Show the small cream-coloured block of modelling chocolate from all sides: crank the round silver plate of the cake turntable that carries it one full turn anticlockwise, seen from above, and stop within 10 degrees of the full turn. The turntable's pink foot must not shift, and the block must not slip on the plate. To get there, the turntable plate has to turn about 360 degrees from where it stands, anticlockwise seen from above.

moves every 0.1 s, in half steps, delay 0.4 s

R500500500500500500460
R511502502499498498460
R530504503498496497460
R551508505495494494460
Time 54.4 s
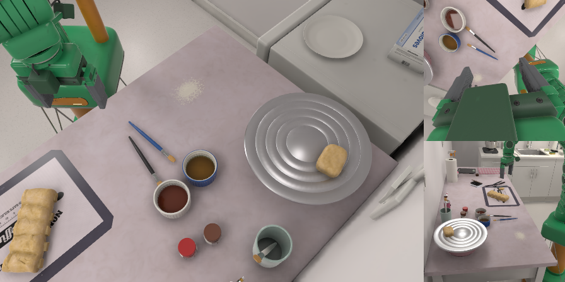C562 R431627340500600501400500504094e393547394

R568510505493492490460
R585514507490492490460
R599518509489490488471
R603520508490488487500
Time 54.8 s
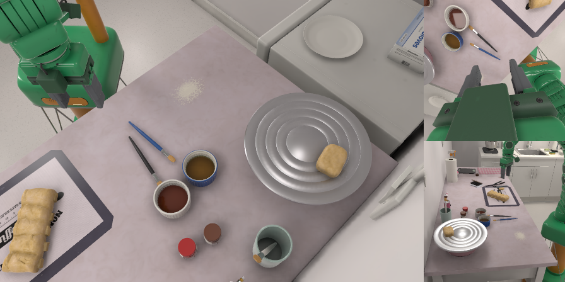C562 R438628340502600499400502501044e396548394

R606522509490488487500
R607522510489488486500
R607522510488486484500
R606526509488486484500
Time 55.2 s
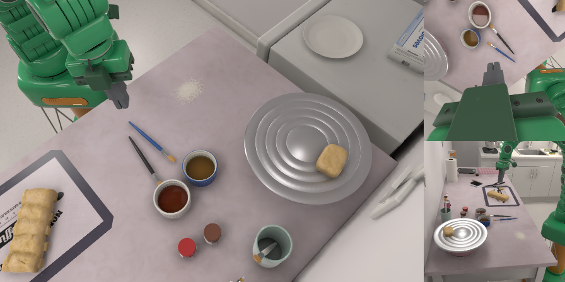C562 R458632341510599492401509493000e406551396

R606528509488488484500
R604530510489488486500
R604530510489488486500
R604534510488488484500
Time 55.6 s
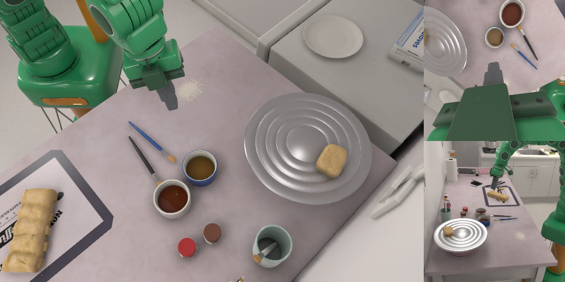C562 R482637343520597485403518483000e418556397

R603536508488486484500
R599542509488486484500
R597544510488488484500
R590544508489490486500
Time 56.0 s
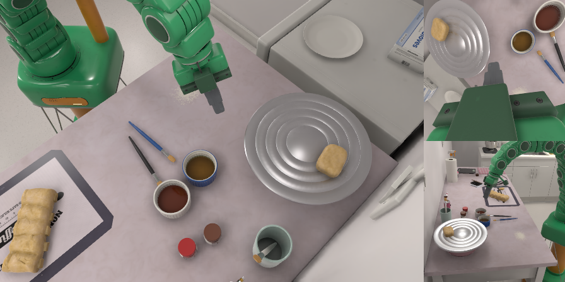C562 R505644345531593480407525472000e431563398

R576546506490490487500
R561542505490490487500
R545536504493492490500
R534528502494494492500
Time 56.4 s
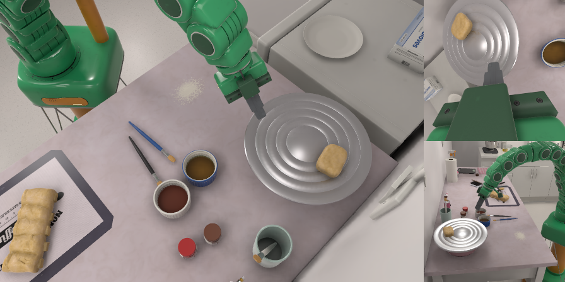C562 R526654347541588476413530462000e444573398

R521524502495496494500
R513514500
hold
R500502500
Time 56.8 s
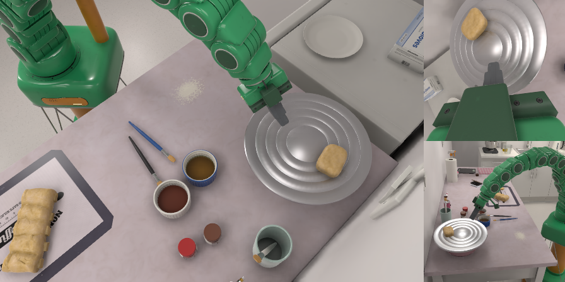C562 R536663347548584474417534455000e450580397

hold
hold
R503506500
R507518500
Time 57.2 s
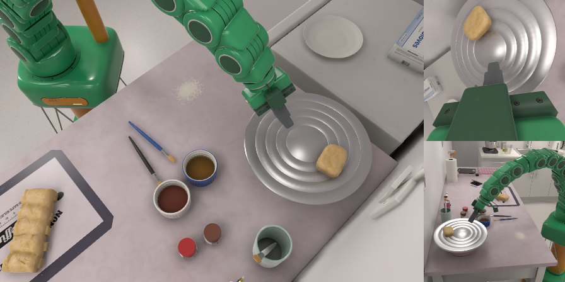C562 R538665347550583474418534454000e451581397

R510530500
R510540500
R506538501
R503530500
